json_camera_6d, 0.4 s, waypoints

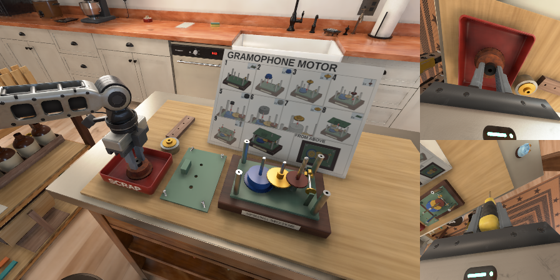R 461 5 198, 2 75 67, 84 35 -41, 29. L -205 59 551, 0 76 66, 30 -63 72, 25. Base. Head 18 41. Camera 461, 0 -75 -66
{"right": {"position": [0.461, 0.005, 0.198], "rotation": [0.541, -0.566, 0.622, 0.841, 0.351, -0.412], "gripper": 0.029}, "left": {"position": [-0.205, 0.059, 0.551], "rotation": [-0.954, -0.197, 0.227, 0.301, -0.625, 0.720], "gripper": 0.025}, "base": [0.000, 0.000, 0.000], "head": [0.317, 0.715]}

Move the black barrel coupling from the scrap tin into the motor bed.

{"right": {"position": [0.461, 0.005, 0.197], "rotation": [0.541, -0.566, 0.622, 0.841, 0.351, -0.412], "gripper": 0.019}, "left": {"position": [-0.200, 0.032, 0.527], "rotation": [-0.954, -0.197, 0.227, 0.301, -0.626, 0.720], "gripper": 0.001}, "base": [0.000, 0.000, 0.000], "head": [0.318, 0.715]}
